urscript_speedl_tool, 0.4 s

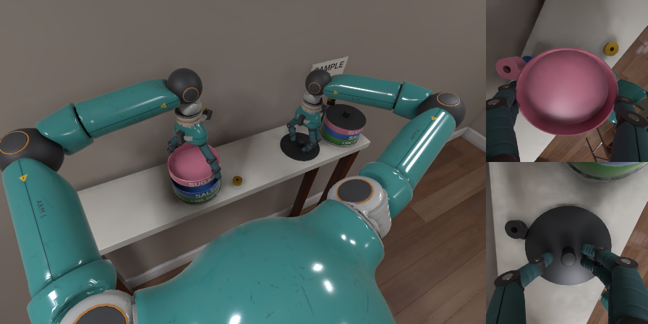R 235 631 661, 0 100 0, 68 0 -73, 41, tips 0 -30 145, 12 28 146, -12 28 146. L -101 547 480, 1 100 0, 84 -1 -54, 126, tips 0 77 145, 12 -74 146, -12 -75 145. Base. Camera 651, 4 75 66, 100 -6 0

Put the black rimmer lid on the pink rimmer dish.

speedl(in_tool([0.000, 0.000, 0.000, 0.00, 0.00, 0.00]), a=5) # right
rq_move(189) # right
set_thumb([0.000, 0.013, 0.000]) # right
set_index([0.000, -0.014, 0.000]) # right
set_middle([0.000, -0.014, 0.000]) # right
speedl(in_tool([0.001, 0.001, 0.040, -0.01, -0.05, 0.01]), a=5) # left
rq_move(14) # left
set_thumb([0.000, 0.000, 0.000]) # left
set_index([0.000, 0.000, 0.000]) # left
set_middle([0.000, 0.000, 0.000]) # left
set_base([0.000, 0.000, 0.000])
